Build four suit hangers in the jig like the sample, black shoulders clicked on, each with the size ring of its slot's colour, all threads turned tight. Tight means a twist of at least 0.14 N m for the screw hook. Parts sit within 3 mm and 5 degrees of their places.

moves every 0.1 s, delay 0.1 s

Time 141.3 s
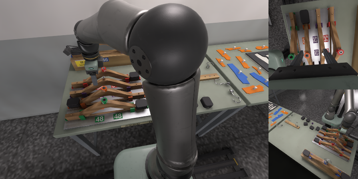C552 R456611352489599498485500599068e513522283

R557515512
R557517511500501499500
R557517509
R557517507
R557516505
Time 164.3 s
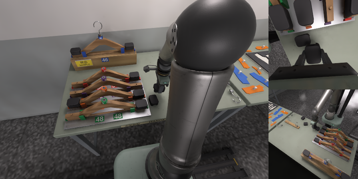C552 R529635358501600500493500600047e524521285

R448467504
R448467504500499501500
R447468504
R446470503500499501500
R445475502
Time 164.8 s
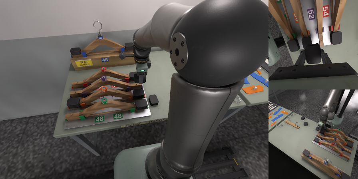C552 R500617360500600500492499600047e521521280

R444480501499499501500e482504505
R443486499e478505506
R441490497500499501500
R440496497
R439501495500499501500
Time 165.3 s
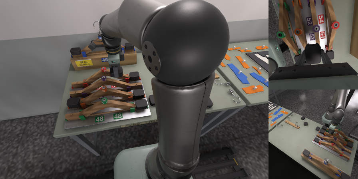C552 R469608360499600500490500599047e510524284

R440507495500499501500
R442511495500499501500
R444518495500498500500
R447523495501498500500
R450529496501498500500
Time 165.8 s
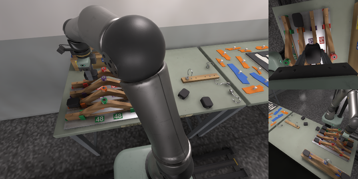C552 R437615357499600500487500599047e493532292

R453533497500498500500
R457537498500498499500e464526510
R462537498500498499500e467527508
R472529498
R482520499500499500500
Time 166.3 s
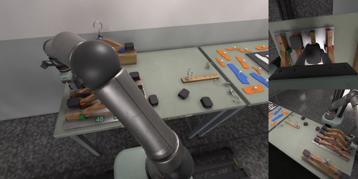C552 R413633355501600500484501599047e475545298

R492509499
hold
hold
R500500500
R500501500
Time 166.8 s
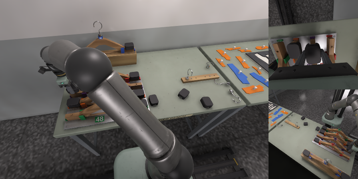C552 R410637355500600500483500599047e473547298

R500508500
R500516500
R500520501
R501520500
R500519500
